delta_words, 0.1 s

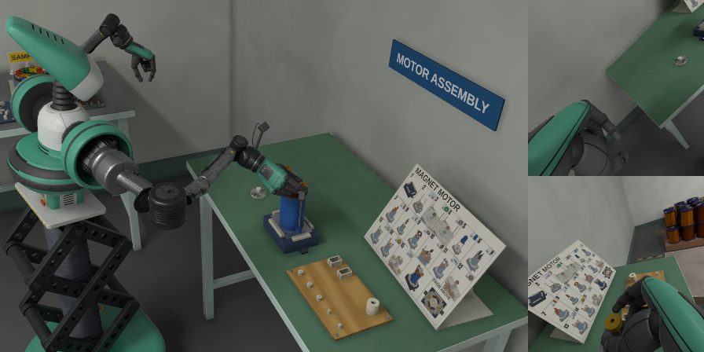R 144 929 1401, 80 54 25, 31 -1 -95, 19, tips 15 23 124, 16 70 125, 7 44 70, -10 40 61, -22 40 55. L -402 823 1907, -1 100 0, -97 -1 -26, 8, tips 15 -31 124, 15 -63 126, 7 -44 74, -10 -40 66, -22 -39 59. Base. Camera 1161, 2 54 84, 100 -3 0

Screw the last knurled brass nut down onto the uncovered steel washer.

R right 0 ccw 1 close 1t501500500i500500500m500500504r500500504l501500504 L right 0 close 1t500500500i500501499m500500500r500500500l500500499 B500500500
